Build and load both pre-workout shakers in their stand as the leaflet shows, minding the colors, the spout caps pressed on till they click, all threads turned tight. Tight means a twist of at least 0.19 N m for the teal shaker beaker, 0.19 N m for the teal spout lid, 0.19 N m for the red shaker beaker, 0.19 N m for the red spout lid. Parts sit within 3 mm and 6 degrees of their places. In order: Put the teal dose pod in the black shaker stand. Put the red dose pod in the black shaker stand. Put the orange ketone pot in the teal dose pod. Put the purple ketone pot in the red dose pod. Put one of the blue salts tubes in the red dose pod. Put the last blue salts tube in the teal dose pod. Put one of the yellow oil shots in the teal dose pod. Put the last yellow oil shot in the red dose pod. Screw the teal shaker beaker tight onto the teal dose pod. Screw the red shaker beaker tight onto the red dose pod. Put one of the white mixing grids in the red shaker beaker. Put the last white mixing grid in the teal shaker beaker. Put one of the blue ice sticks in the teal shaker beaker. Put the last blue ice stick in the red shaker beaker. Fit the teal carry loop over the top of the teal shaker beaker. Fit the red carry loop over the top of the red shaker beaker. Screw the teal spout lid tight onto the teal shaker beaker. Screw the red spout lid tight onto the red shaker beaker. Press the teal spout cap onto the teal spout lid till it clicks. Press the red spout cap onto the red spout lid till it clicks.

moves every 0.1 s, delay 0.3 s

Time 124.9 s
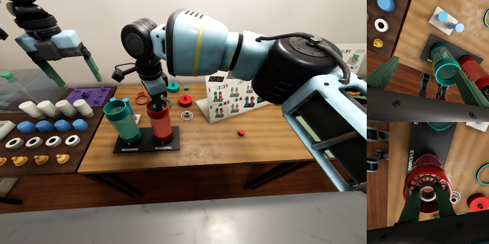C551 R476577334500600500453500588026e547526307 L416552339501600500596499527098e379520276

hold
hold
R500489500
R503478501
R517475505
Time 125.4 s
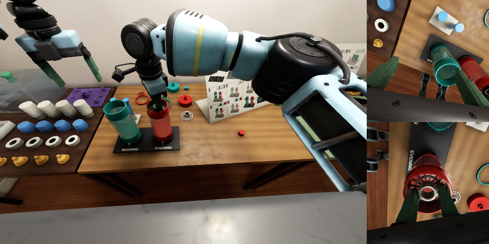C551 R476577334500600500453500588032e547526307 L416552339501600500596499527098e379520276

R532479510e527487501
R545488515e538492502
R550499517e542500502
R547508516500500500500e540505501
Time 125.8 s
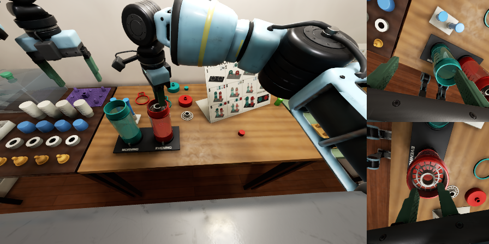C551 R481569336500600500453500588032e550523307 L416552339501600500596499527098e379520276

R541509514
R529511510
R517512506
R507509502
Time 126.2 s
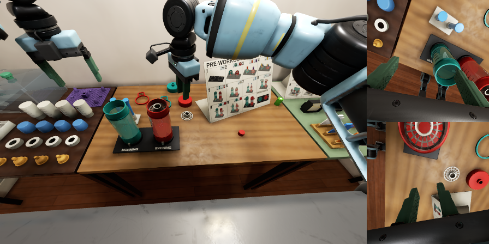C551 R501569342500600501453500588032e567521307 L416552339501600500596499527098e378520276

hold
R500500500
hold
B501500500
